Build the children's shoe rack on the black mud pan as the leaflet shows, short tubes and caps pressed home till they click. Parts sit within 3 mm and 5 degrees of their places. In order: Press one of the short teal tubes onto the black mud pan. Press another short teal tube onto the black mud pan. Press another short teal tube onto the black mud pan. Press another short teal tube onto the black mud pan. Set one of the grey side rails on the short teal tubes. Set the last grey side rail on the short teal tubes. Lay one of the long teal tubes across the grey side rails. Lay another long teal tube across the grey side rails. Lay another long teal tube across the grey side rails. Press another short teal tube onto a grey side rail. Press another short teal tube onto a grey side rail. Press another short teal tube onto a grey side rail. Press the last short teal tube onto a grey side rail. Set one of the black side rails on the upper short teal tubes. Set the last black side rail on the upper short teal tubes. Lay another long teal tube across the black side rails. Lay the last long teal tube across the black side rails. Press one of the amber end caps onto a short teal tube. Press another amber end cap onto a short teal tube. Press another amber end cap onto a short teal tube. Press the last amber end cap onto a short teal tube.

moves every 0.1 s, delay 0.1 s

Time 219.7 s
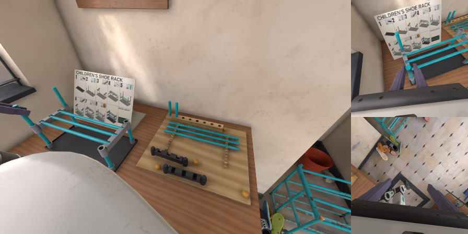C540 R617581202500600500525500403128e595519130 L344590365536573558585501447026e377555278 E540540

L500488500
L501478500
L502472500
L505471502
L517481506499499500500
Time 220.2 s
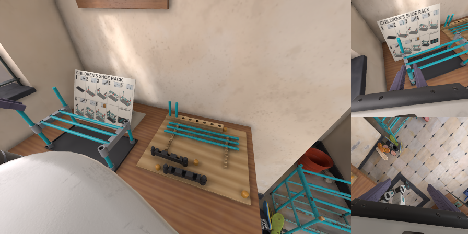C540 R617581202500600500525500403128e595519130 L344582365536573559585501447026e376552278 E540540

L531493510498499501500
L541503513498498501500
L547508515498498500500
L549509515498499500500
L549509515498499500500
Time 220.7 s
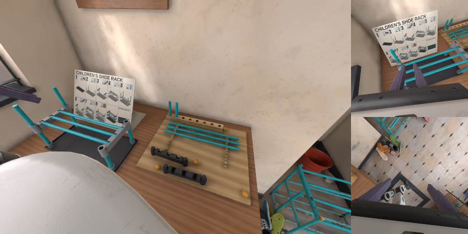C540 R617581202500600500525500403128e595519130 L362578370532575557586501450026e376557273 E540540

L550510515498499500500
L550510515498499500500
L550510516498498500500
L549510516498498500500
L549509515498499500500e502500513
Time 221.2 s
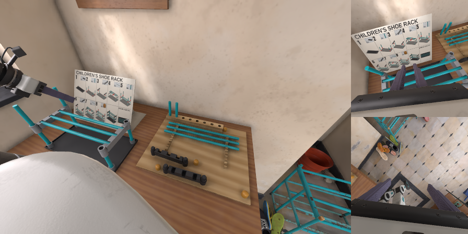C540 R617581202500600500525500403128e595519130 L389583379529578555588500453026e377561273 E540540

L549509515498499500500e502497517
L550509516498498500500e502494519
L549510515498498501500e503491522
L549509515498499501500e505490526
L549509515498499501500
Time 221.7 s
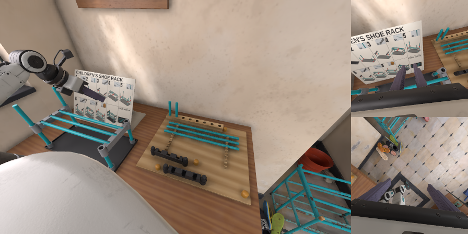C540 R617581202500600500525500403128e595519130 L416589387526581553590500456026e378558283 E540540

L549509515498498500500
L549509515498498500500
L549509515498498501500
L549509515498498501500
L549509515498499500500
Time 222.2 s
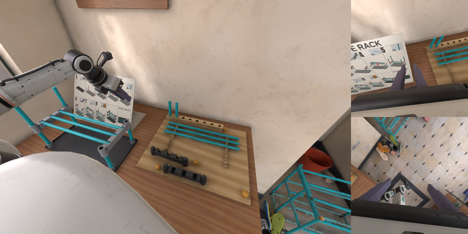C540 R617581202500600500525500403128e595519130 L444594395523583550591500459026e384548301 E540540

L548509515498499500500
L548509515498498501500
L549509515499498501500
L549509515499498501500e540482532
L548509515498498501500e544483530
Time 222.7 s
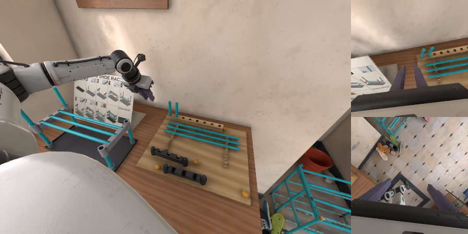C540 R617581202500600500525500403128e595519130 L471599403520586548593500462026e401537322 E540540

L548507516498499500500e547486527
L545509514498499500500
L540508512499498500500
L533508510
L525508508499499500500
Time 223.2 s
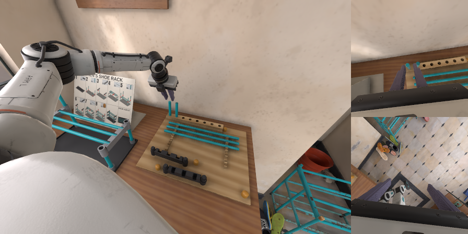C540 R617581202500600500525500403128e595519130 L496604411517588545594499466026e426531335 E540540

L517508505
L509505503
hold
L500500500
hold
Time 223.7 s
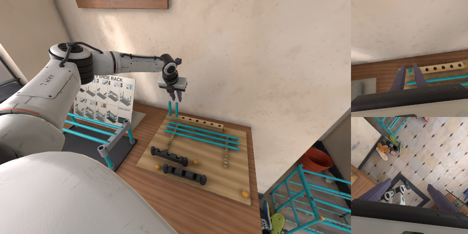C540 R617581202500600500525500403128e595519130 L504607413516588544594499466026e436532338 E540540

L500502500
L500511500500500501500
L500520500
L500523500
L500520500
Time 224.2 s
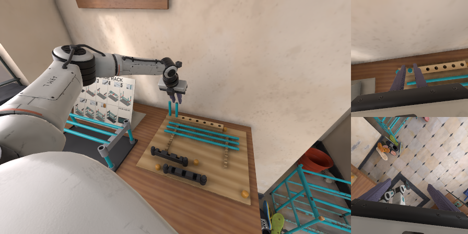C540 R617581202500600500525500403128e595519130 L504612413516588544594500466026e437534338 E540540

L500516500
L500514500
L500511500e504501501
L500509500
L500504500
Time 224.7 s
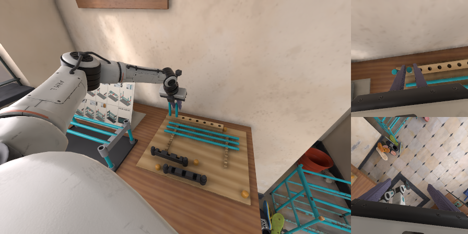C540 R617581202500600500525500403128e595519130 L504621413516588544594500466026e438537339 E540540

hold
hold
L500499500500500500473
hold
L500500500
